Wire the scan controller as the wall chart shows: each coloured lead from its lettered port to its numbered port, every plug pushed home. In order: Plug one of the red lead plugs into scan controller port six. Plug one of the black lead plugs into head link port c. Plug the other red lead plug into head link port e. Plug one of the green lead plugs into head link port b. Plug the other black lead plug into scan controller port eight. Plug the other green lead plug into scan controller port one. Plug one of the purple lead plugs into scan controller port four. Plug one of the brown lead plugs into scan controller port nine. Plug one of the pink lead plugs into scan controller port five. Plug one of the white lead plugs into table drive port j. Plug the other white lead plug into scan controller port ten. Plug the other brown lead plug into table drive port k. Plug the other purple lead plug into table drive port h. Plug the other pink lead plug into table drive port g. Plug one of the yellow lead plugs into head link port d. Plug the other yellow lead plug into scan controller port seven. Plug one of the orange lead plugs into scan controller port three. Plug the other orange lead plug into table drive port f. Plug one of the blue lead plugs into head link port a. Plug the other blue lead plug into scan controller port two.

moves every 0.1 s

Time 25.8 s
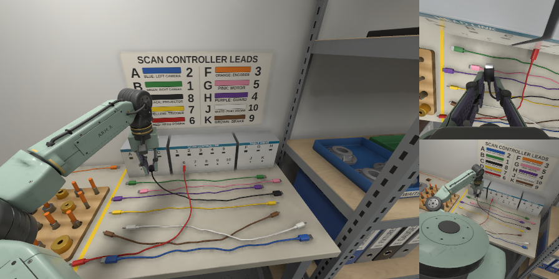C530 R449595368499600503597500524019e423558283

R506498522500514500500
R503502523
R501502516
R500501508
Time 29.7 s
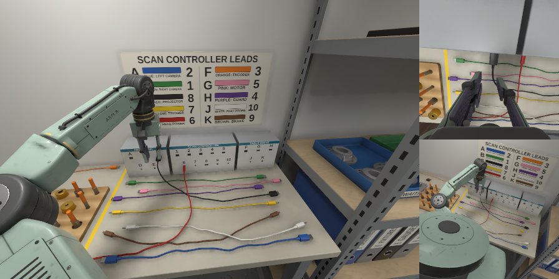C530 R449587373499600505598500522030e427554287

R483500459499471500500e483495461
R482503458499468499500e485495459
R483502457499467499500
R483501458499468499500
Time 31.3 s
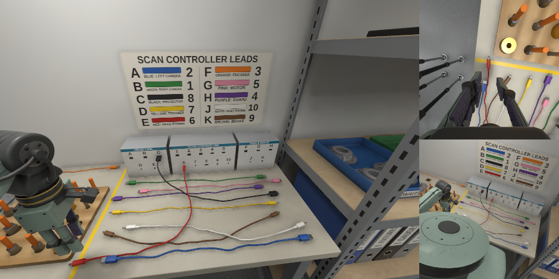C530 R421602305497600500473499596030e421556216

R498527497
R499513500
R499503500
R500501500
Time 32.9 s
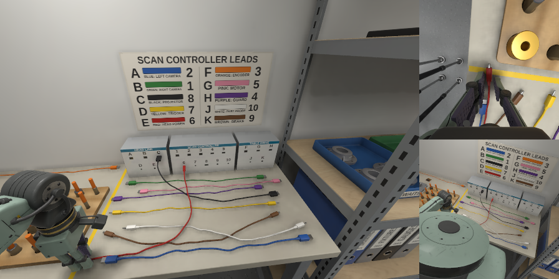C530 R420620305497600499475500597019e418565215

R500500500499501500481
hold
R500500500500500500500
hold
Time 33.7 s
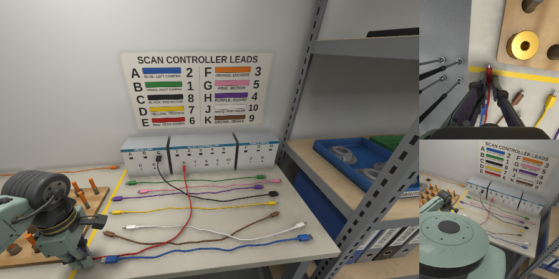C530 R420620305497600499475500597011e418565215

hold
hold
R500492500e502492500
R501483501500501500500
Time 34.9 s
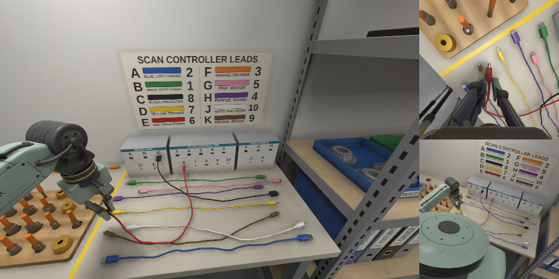C530 R430600329502599510549490587011e414562234

R517488542504532497500e496506542
R517488542504532497500e498506544
R516488542504532497500e501504547
R516488542504532497500
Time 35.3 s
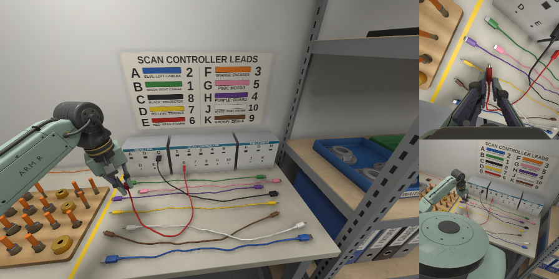C530 R437595347513598512582483554011e413565253

R516488542503532496500e508500548
R515489541502531496500e513489546
R513495537502525497500e514489541
R511501535502519498500
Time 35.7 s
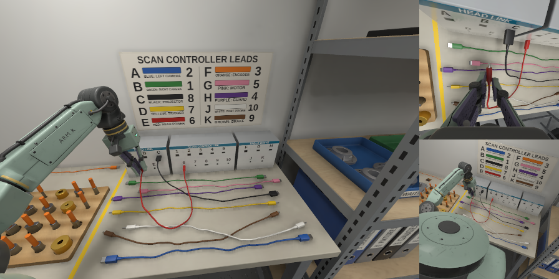C530 R443592364523597507596477516011e418562273

R507513528501510499500
R503523522
R500528517
R499530514e500514506
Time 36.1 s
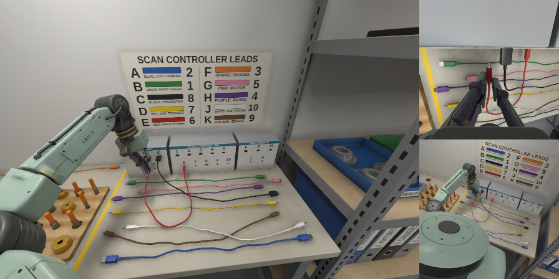C530 R444601373524597505596476511011e421567283

R499530512e500512505
R499527510
R499517506
R499506503
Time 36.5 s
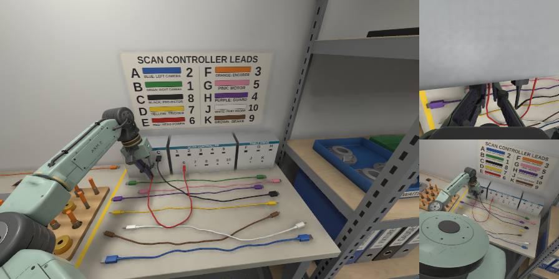C530 R444611376523597506596476511011e421572285

R500501500
R500501500
hold
R500500500
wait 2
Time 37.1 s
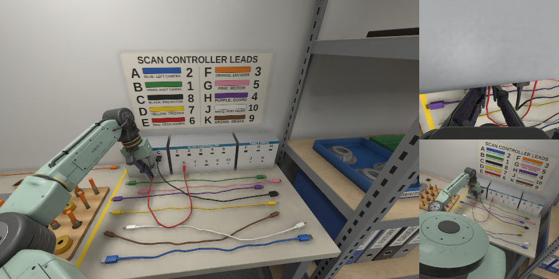C530 R444611377523597506596476511011e421572285

R499499502501500500500
R498499504502500500500
R498499507
R499500509
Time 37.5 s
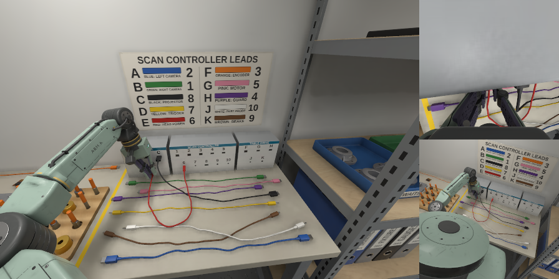C530 R443611378523597508596476510011e421572286

R499500509
R499500508
R499500509
R499500510
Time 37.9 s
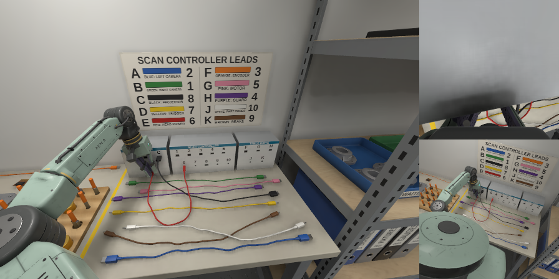C530 R443611381524597506596476510011e423572290

R500500510
R500500506502500500500
R500500502
R501500498
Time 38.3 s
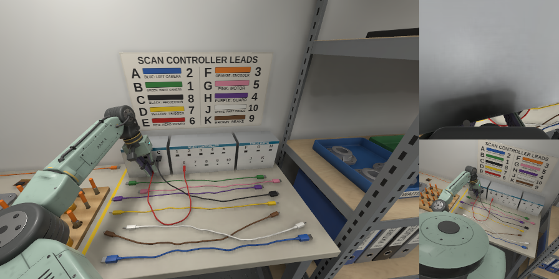C530 R443611381524597506597476510011e423572290

R501500498
R501500498
hold
hold
R501500498500500500510
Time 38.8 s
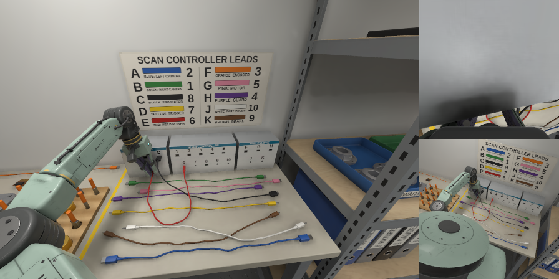C530 R443611381523597508596476510011e422573288

R501500498499500500507
R501499498499501500500
R500499500
R499496499e500495497
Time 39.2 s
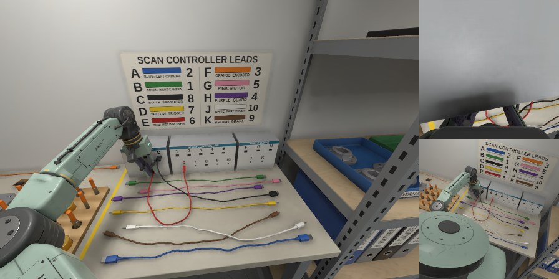C530 R443611381523597508597476510018e422573288

R498490496e500492497
R496481492500497500500e498489493
R496473490500493501500e498484491
R497471490499485502500e498481488
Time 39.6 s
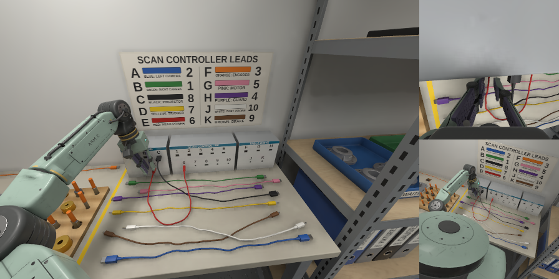C530 R442603378522597509596477515018e422568285

R499476492499476503500e499480488
R500481494498470504500e500480488
R500483496497469504500e503479493
R498484497497468504514e505478496
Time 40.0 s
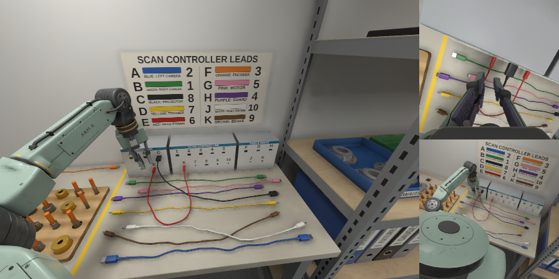C530 R441594375512598513584483552018e422559281

R494487497496469504500e506481496
R489489498496469503500e507482500
R486492499496468502500e508483503
R485496500496468502500
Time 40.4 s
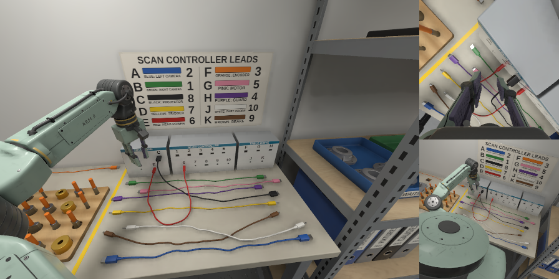C530 R438589374503599511557489582032e425551281

R483499501495469502500
R483503502495469501500
R485507502495469501500
R486517501496474501500e503501507
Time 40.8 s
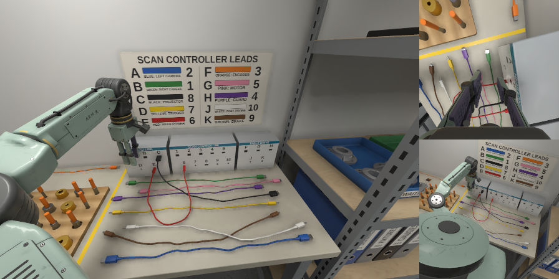C530 R430590374497600503508497600032e428549285

R486533501498483500500e497508502
R488541500499492500500
R493539500
R498526500
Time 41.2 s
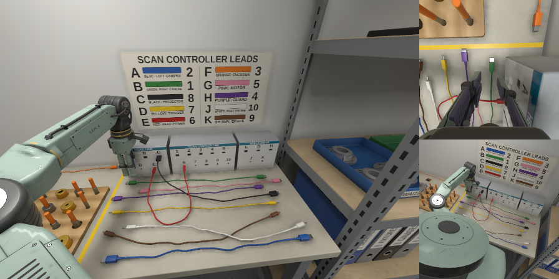C530 R426605375497600500491500600032e426554285

R500513500500500500500
R499504500
hold
hold
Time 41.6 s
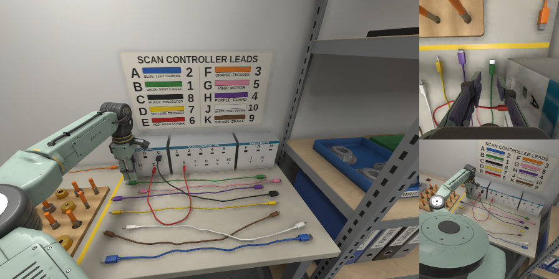C530 R425609375497600500491500600032e425556285

hold
R501507501503501500495
R501515503506501501500
R500520503507501501500
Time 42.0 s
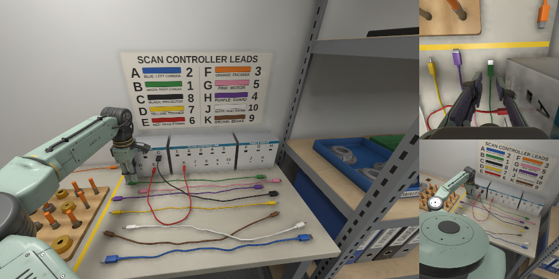C530 R426613375496600505492495600027e423558283

R499520503505501500500e493508491
R499518502
R499515501501500500500
R500508501
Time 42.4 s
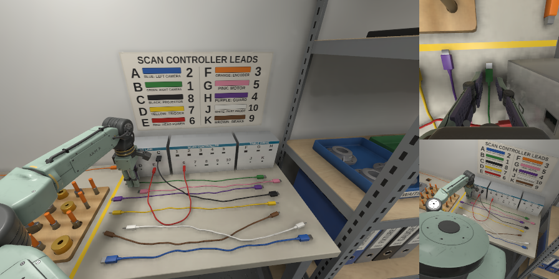C530 R425620376496600509493491599027e421562281

hold
hold
R500500500500500500473
hold
hold
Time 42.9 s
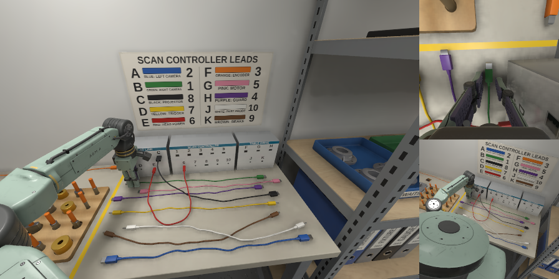C530 R425620376496600509493491599022e421562281

hold
hold
hold
hold
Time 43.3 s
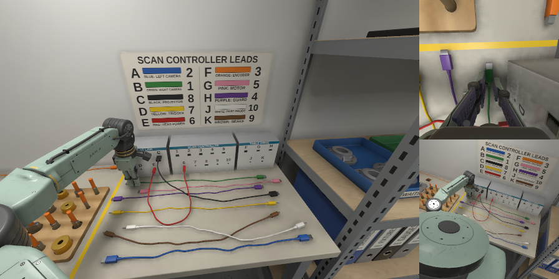C530 R425620376496600509493491599014e421562281

hold
hold
hold
R501492499
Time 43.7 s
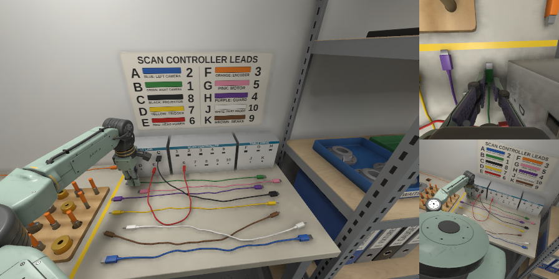C530 R425620376496600509493491599014e421562281

R501484498500501500500
R501479498500509500500
R500478498499517500500
R502480498499525500500e502493499
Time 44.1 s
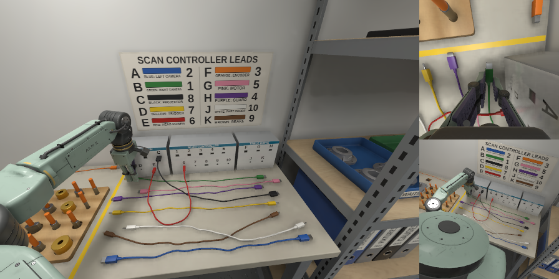C530 R426612375497600509506491599014e421560280

R504482497499530500500e502494499
R505483496499532500500e501497499
R507483496499532501500e501498500
R508484496499532501500e501498500
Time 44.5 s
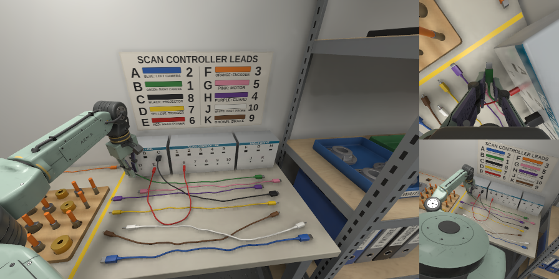C530 R428604374500600508549493587014e422557280

R509485495499531501500e501498501
R509486495499531500500e501498501
R510486495499532501500e501499502
R510485496499532501500e502498502
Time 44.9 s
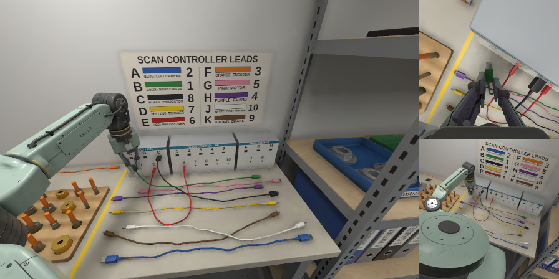C530 R432598372503600507583494556014e422557280

R510486496499532501500e503496503
R510487497499529501500
R510490499500525500500
R508499506500515500500
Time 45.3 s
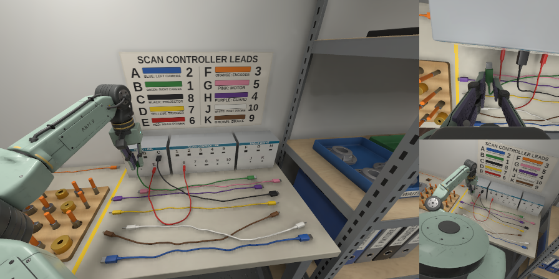C530 R436593371504600505599496516014e423556282

R505508513
R503509512
R500504506500500500500
R500500501
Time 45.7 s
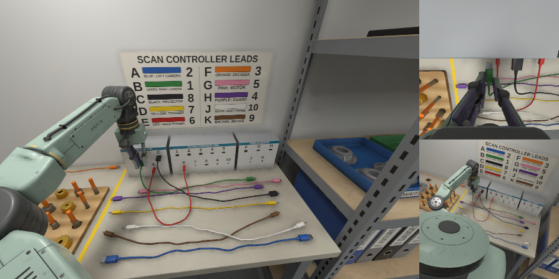C530 R437595375504600504599496511014e425558286

R500500500
hold
hold
hold
R499500503501500498500
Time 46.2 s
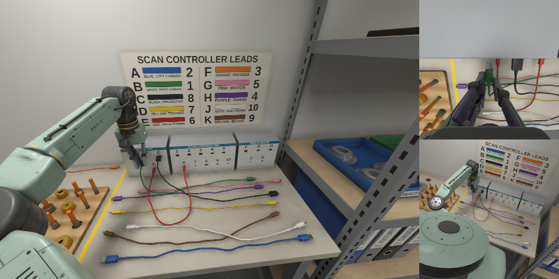C530 R437595375504600504599495511014e425558286

R498500507501499496500
R498500509
R499500509500500499500
R500500509
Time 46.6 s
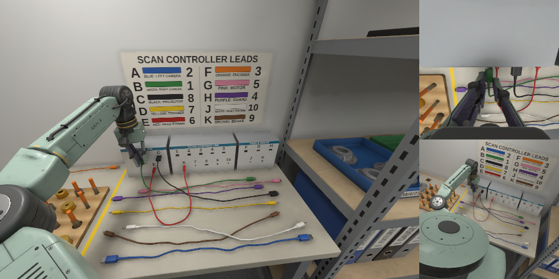C530 R437595378508600505599491512014e426559288

R499500510
R499500511501500500500e506496508
R499500511
hold
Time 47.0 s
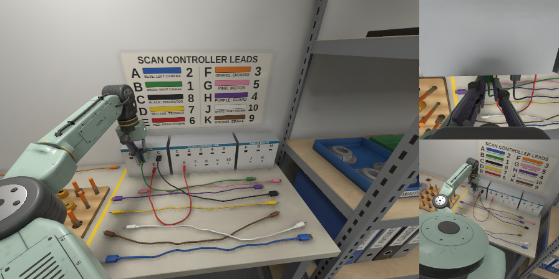C530 R436595381508600504599491512014e428558292

hold
R500501502
R500501498
hold
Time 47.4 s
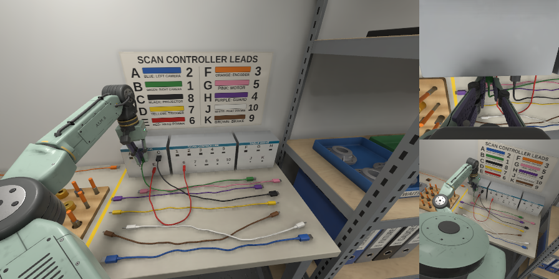C530 R436595381508600504599492512014e427558291

R500500498
hold
hold
R501500498499500500511
hold
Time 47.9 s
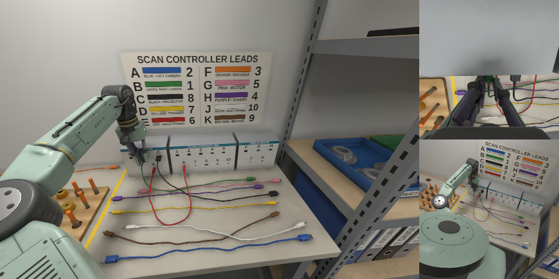C530 R436595381508600505599491512015e427558290

hold
hold
hold
hold
R499496499
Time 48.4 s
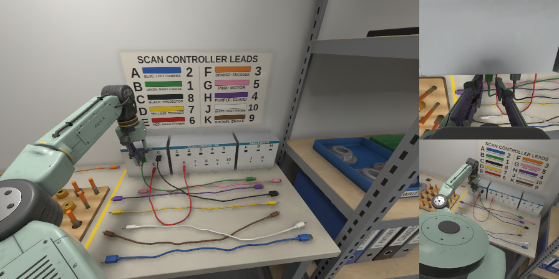C530 R437595380508600505599492512025e427558290

R499490497
R506482493501502500512
R519477489500504500500
R536480488500510501500e503488497
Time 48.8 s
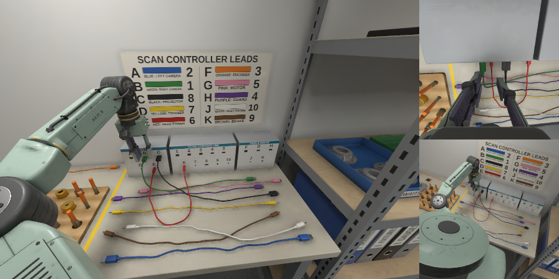C530 R442587377508600505599492507034e427555289

R553491490500518501500e504492501
R562499492499523501500e507497509
R564502493499525501500e509500514
R566502493500526501500e512500518
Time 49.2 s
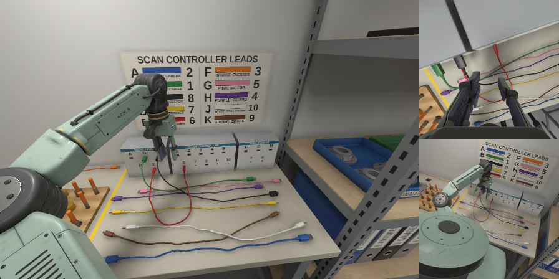C530 R468587373507600502596494474037e430553292

R566502492500525501500e514500520
R564502492500525501500e517499522
R564502493500525501500e520499523
R564501493501525500500e524500526
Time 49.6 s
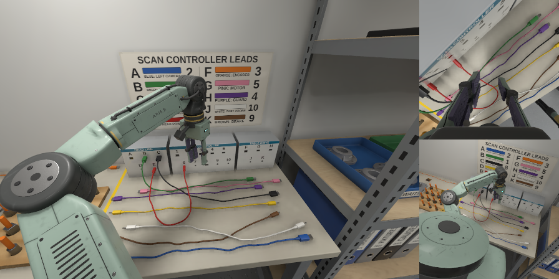C530 R496587370505600501580496440037e437553301

R566501492501525500500e527500527
R564502492501524501500e530499527
R566502492501525501500e535499529
R565502492501525500500e537499527
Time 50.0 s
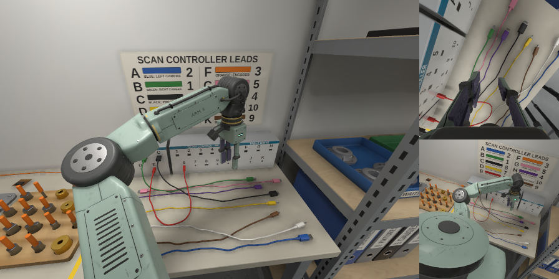C530 R523588367503600500553499415037e450552313

R563502492501524500500e539501525
R565503492501524500500e543502525
R564507493501523500500e545503523
R556519494501518500500e538508519
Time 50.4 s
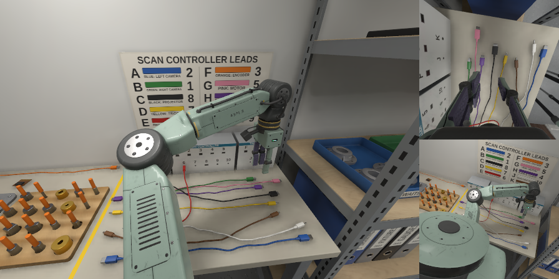C530 R551591364503600500521500402037e469553324

R542536495e526516515
R525543498e513520511
R510539499500500499500e500519506
R502527500e496513503
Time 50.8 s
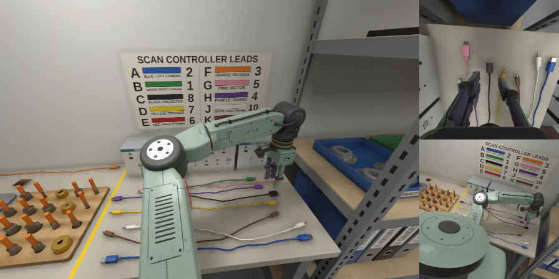C530 R560607363503600500517500401037e476559329

R500514501
hold
R499501500
hold
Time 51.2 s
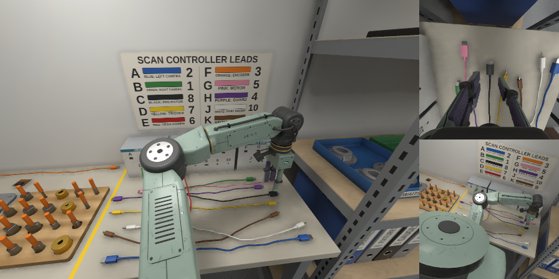C530 R560609363503600501517500402037e476561329

hold
hold
R500508499500500500495
R499516498
